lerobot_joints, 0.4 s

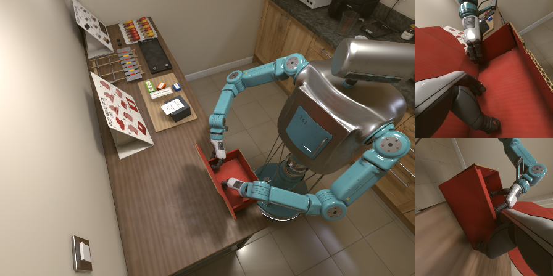R joints 49 43 -59 95 73 -44 -60, 526 -150 913, 47 2 -88, 4 100 5, 7, tips 16 37 122, 21 60 124, 5 60 123. L joints 44 13 -43 82 50 -69 -25, 508 19 897, 1 -1 -100, -44 90 -1, 68, tips 15 -5 124, 21 -89 125, 4 -88 125. Torso joints 366. Base. Camera 790 285 1897, -26 -49 -83, -88 48 -1
{"right_j1.pos": 48.9, "right_j2.pos": 43.4, "right_j3.pos": -58.7, "right_j4.pos": 95.2, "right_j5.pos": 73.5, "right_j6.pos": -43.9, "right_j7.pos": -60.3, "right_grip.pos": 8, "right_thumb_x.pos": 15.9, "right_thumb_y.pos": 37.3, "right_thumb_z.pos": 122.5, "right_index_x.pos": 21.3, "right_index_y.pos": 59.5, "right_index_z.pos": 123.5, "right_middle_x.pos": 4.6, "right_middle_y.pos": 59.6, "right_middle_z.pos": 123.1, "left_j1.pos": 43.8, "left_j2.pos": 12.5, "left_j3.pos": -42.7, "left_j4.pos": 82.1, "left_j5.pos": 49.8, "left_j6.pos": -69.4, "left_j7.pos": -25.0, "left_grip.pos": 71, "left_thumb_x.pos": 15.0, "left_thumb_y.pos": -5.4, "left_thumb_z.pos": 124.0, "left_index_x.pos": 21.0, "left_index_y.pos": -88.9, "left_index_z.pos": 125.3, "left_middle_x.pos": 4.1, "left_middle_y.pos": -87.6, "left_middle_z.pos": 125.2, "t1.pos": 365.5, "forward.pos": 0.0, "left.pos": 0.0, "turn_left.pos": 0.0}

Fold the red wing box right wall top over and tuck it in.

{"right_j1.pos": 49.7, "right_j2.pos": 42.8, "right_j3.pos": -59.2, "right_j4.pos": 94.9, "right_j5.pos": 72.6, "right_j6.pos": -44.9, "right_j7.pos": -58.3, "right_grip.pos": 0, "right_thumb_x.pos": 17.9, "right_thumb_y.pos": 59.9, "right_thumb_z.pos": 113.5, "right_index_x.pos": 20.2, "right_index_y.pos": 46.0, "right_index_z.pos": 119.1, "right_middle_x.pos": 4.6, "right_middle_y.pos": 53.6, "right_middle_z.pos": 121.1, "left_j1.pos": 43.0, "left_j2.pos": 12.7, "left_j3.pos": -42.8, "left_j4.pos": 81.0, "left_j5.pos": 50.1, "left_j6.pos": -68.6, "left_j7.pos": -26.1, "left_grip.pos": 80, "left_thumb_x.pos": 15.2, "left_thumb_y.pos": 1.5, "left_thumb_z.pos": 124.0, "left_index_x.pos": 21.1, "left_index_y.pos": -88.8, "left_index_z.pos": 125.3, "left_middle_x.pos": 4.0, "left_middle_y.pos": -92.6, "left_middle_z.pos": 126.2, "t1.pos": 364.9, "forward.pos": 0.0, "left.pos": 0.0, "turn_left.pos": 0.0}
